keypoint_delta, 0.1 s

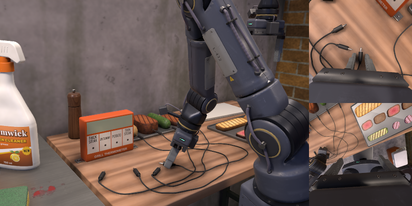R 353 86 939, 0 100 0, 95 0 30, 110. L 55 396 806, -38 92 8, 19 0 98, 27. Camera 412, 1 25 97, 100 -2 0

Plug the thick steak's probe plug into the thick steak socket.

R500500500500500500500500500 L500500500495500476505500525
